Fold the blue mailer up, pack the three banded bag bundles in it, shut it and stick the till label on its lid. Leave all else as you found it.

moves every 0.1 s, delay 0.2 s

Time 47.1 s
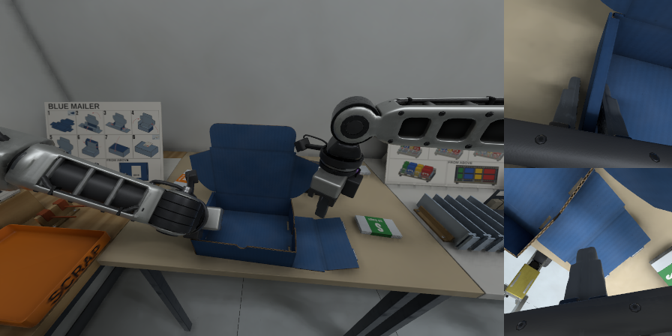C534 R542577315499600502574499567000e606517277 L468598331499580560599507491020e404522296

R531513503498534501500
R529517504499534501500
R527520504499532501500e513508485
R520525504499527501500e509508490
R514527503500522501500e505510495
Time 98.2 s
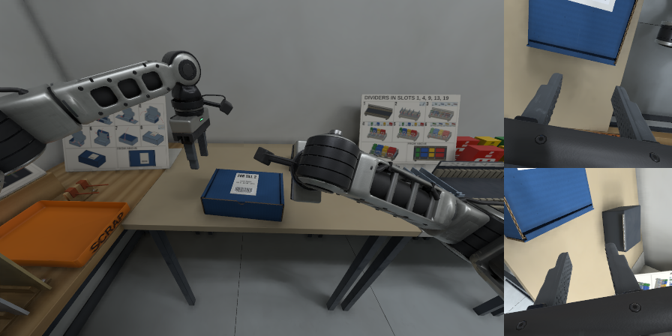C534 R528565336510564576509423564040e588559290 L464562350500600500486500401058e413523301

hold
hold
hold
hold
hold
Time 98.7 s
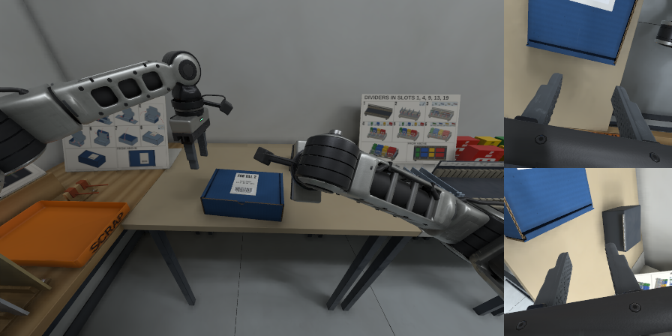C534 R528565336510564576509423563040e588559290 L464562350500600500487500401058e413523301

hold
hold
hold
hold
hold
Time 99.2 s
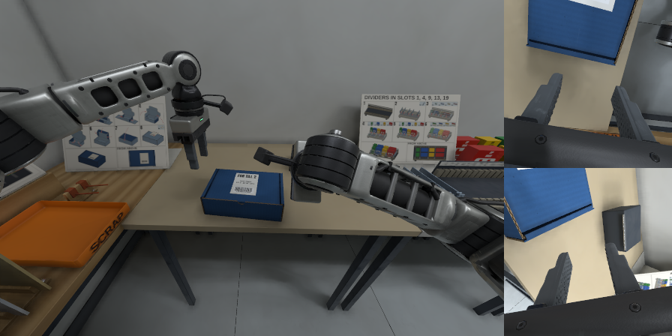C534 R528565336510564576509423563040e588559290 L464562350500600500487500401058e413523301

done
